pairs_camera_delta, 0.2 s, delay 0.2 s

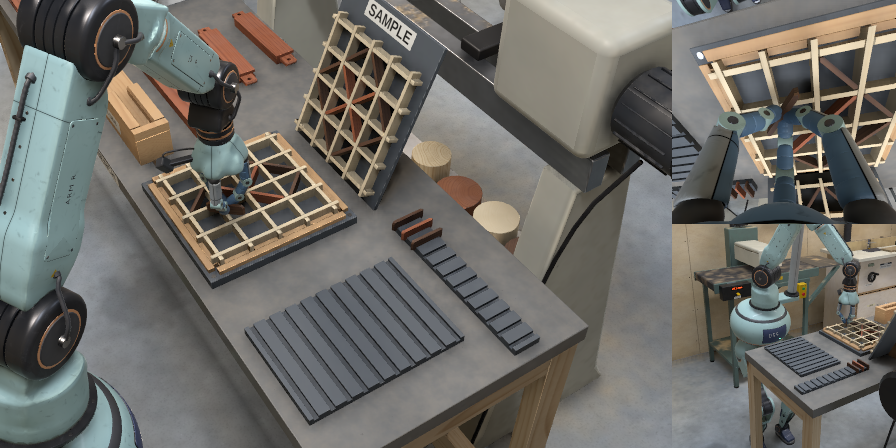R -189 -37 1470, 1 70 71, 16 -70 69, 0, tips 0 -11 146, 5 5 145, -5 5 145. Base. Camera 1092, -1 -70 -71

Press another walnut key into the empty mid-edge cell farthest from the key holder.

position x=-29 y=+5 z=+10 rotation rx=-0.1 ry=+1.8 rz=+2.6 grip=+29 thumb thumb_x=+0 thumb_y=+26 thumb_z=-18 index index_x=-27 index_y=-18 index_z=-25 middle middle_x=+28 middle_y=-19 middle_z=-27 | base forward=+0 left=+0 turn_left=+0.0
